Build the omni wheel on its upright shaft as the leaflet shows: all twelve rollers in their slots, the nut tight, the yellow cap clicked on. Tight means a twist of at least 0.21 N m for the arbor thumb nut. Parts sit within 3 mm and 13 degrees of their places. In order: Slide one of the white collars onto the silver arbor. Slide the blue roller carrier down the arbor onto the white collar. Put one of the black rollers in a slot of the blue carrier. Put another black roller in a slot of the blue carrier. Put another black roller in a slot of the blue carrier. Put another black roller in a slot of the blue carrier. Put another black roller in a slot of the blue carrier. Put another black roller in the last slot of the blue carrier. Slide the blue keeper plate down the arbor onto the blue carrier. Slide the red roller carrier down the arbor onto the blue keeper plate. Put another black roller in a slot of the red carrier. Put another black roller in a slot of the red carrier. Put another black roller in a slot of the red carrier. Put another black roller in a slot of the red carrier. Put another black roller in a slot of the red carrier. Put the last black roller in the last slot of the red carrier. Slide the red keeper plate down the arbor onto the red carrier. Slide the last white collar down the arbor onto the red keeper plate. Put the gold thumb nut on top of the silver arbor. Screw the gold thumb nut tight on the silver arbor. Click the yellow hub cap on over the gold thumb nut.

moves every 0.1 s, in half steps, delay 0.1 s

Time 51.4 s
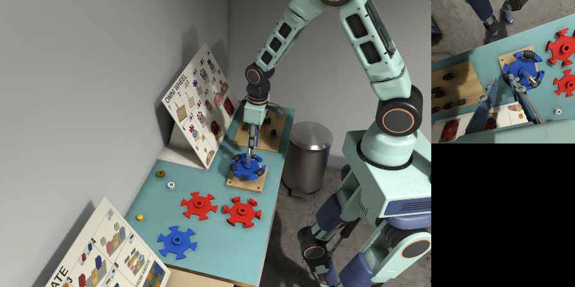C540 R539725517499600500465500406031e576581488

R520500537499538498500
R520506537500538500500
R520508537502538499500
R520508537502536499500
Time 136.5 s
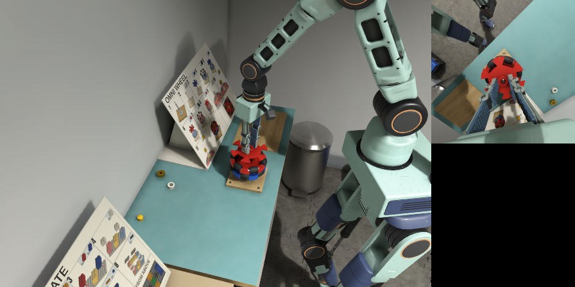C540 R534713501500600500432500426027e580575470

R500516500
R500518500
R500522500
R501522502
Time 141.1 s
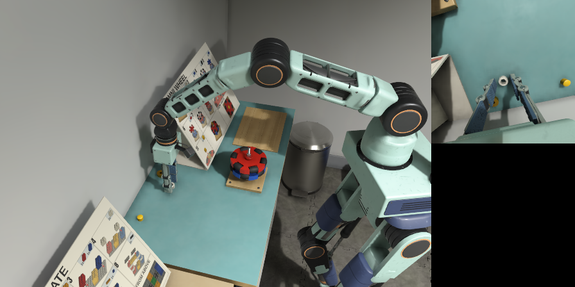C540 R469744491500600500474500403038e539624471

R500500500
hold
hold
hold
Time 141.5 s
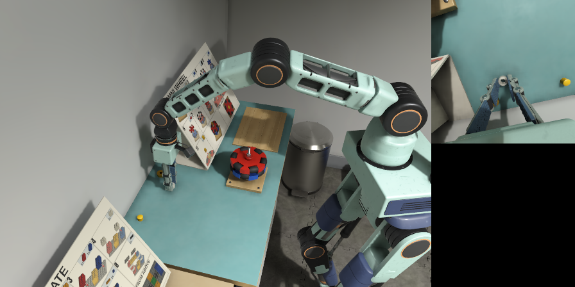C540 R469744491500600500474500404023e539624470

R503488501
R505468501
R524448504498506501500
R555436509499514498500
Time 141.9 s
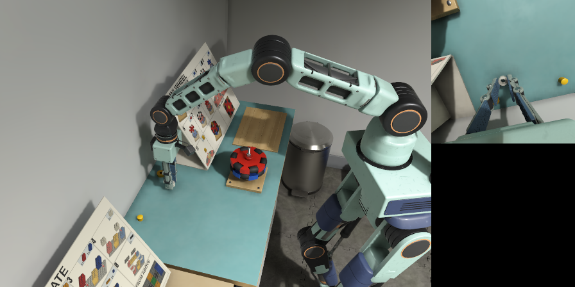C540 R470741491499600500474500404023e540621470

R578436513499520498500
R590444513499522498500
R597450516501524497500
R598452518501524497500e558428488
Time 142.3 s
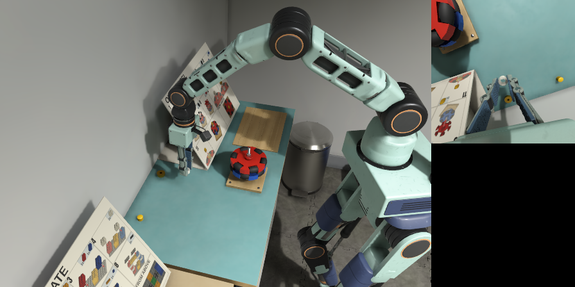C540 R485728494498600500461499408023e550602470

R597454516498524497500e559434490
R598454515498524497500e562438495
R597454516501524497500
R597454516501524497500
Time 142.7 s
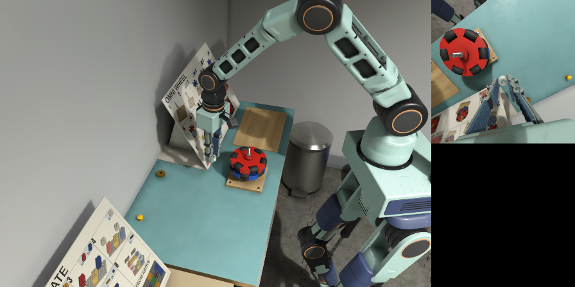C540 R507717497498600499445498417023e564587468

R595458514500522496500
R589466516500518496500
R568482512499512498500
R545498508499506498500
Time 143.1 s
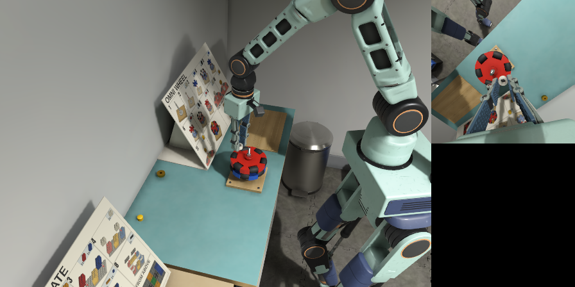C540 R527708500499600500432499427023e580575468

R524508504501502497500
hold
hold
hold
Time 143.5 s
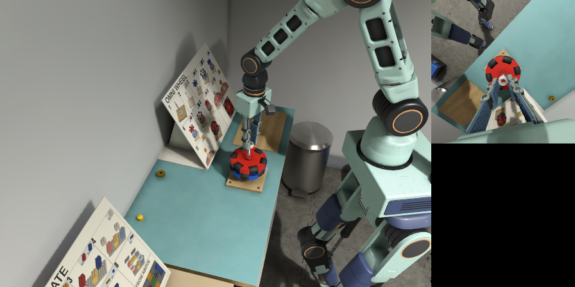C540 R534709501500600499430499429023e583574469

R498514501
R499528503500502500500
R501536502
R500532500
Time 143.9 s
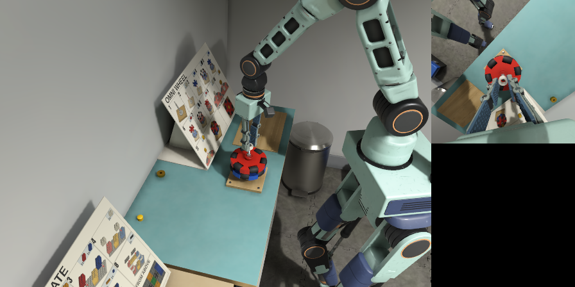C540 R533712501500600500429500429023e580575469

R500524500
R500516500
R500514500
R501514502
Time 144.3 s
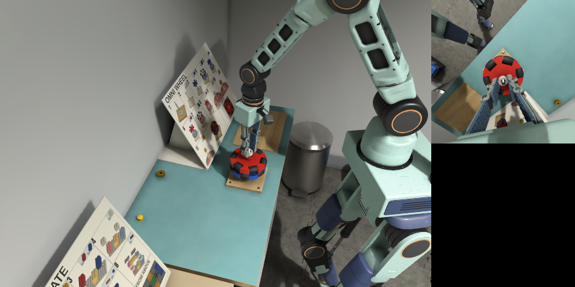C540 R533717501500600499429499429023e576577470

hold
hold
hold
R501500502500500500519
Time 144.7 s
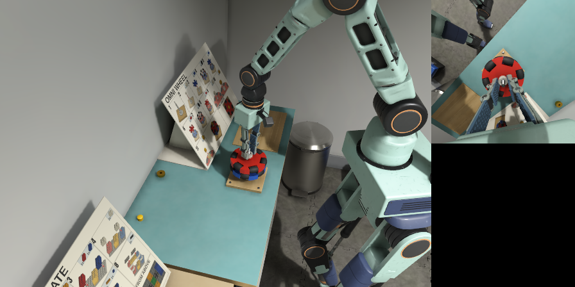C540 R533719501500600499429499429023e575578471

hold
hold
hold
hold
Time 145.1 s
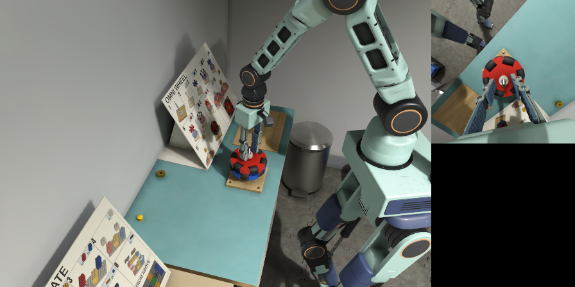C540 R534719502499600499429499429042e575578471

hold
R499488498
R499468498
R487448501501496502500
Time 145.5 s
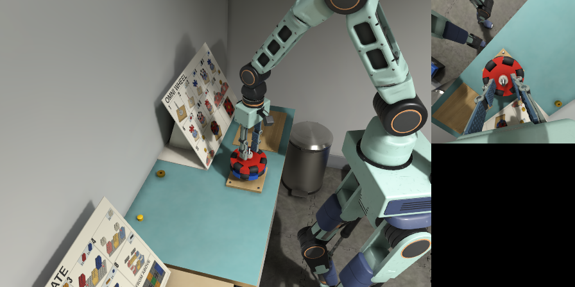C540 R533717501500600499429499429042e576578470

R463432501502492503500
R436444502502488503500
R412478502502484503500
R396508503501482506500
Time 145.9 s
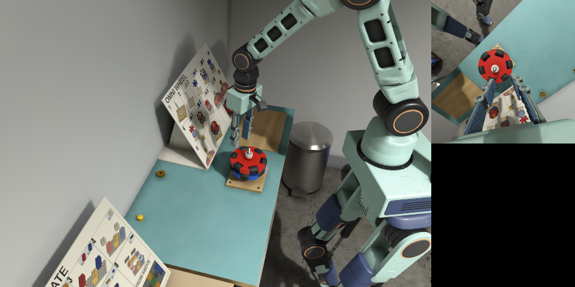C540 R523705502497600501434498424042e581575468

R393520502502484508500
R396522503504484507500
R395524501504482507500
R393524502502482508500
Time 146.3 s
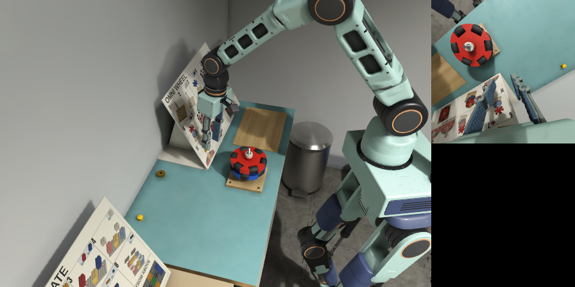C540 R500709502493600502445498417042e568583469

R396524503504482510500
R399526503504482510500
R398532502504484510500
R408548503505484509500
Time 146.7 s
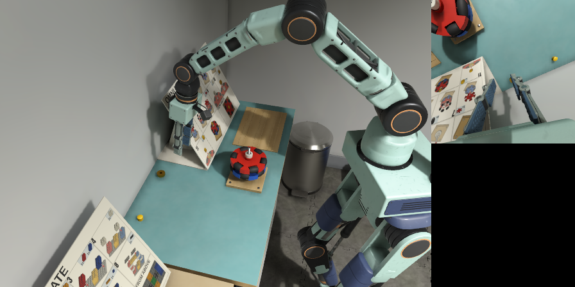C540 R477714503488599503457498410042e555596471

R421568501505482509500
R443580502505484509500
R467582504504488507500
R485570502503492505500
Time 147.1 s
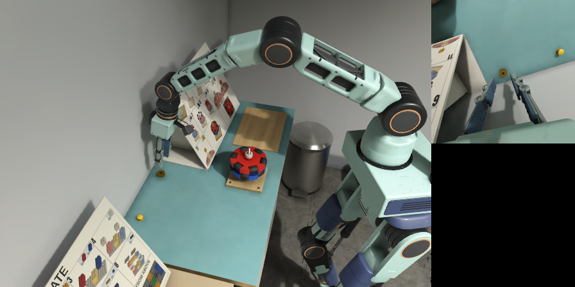C540 R462729503484599505468500405042e544612474

R496552500
R497528499
R500510500
R501502502
